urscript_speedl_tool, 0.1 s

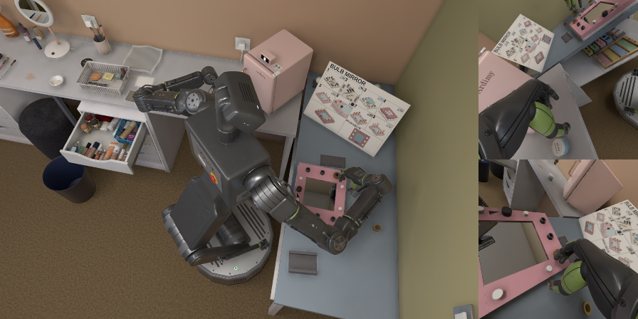R 474 1358 640, -3 100 2, -45 -3 89, 42, tips 15 19 125, 24 75 125, 6 76 125, -10 40 66, -21 39 59. L -29 1304 1021, 0 100 -1, -99 0 10, 37, tips 15 -12 124, 15 -82 125, 6 -44 74, -9 -41 66, -21 -39 60. Base. Camera 1441, 0 87 49, 100 0 0

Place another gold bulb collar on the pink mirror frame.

speedl(in_tool([0.011, -0.222, 0.024, 0.00, -0.01, 0.30]), a=5) # right
rq_move(144) # right
set_thumb([0.000, 0.000, 0.000]) # right
set_index([0.000, 0.000, 0.000]) # right
set_middle([0.000, 0.000, 0.000]) # right
set_ring([0.000, 0.000, 0.000]) # right
set_little([0.000, 0.000, 0.000]) # right
speedl(in_tool([0.005, -0.001, -0.002, 0.00, 0.00, 0.00]), a=5) # left
rq_move(158) # left
set_thumb([0.000, 0.000, 0.000]) # left
set_index([0.000, 0.000, 0.000]) # left
set_middle([0.000, 0.000, 0.000]) # left
set_ring([0.000, 0.000, 0.000]) # left
set_little([0.000, 0.000, 0.000]) # left
set_base([0.000, 0.000, 0.00])
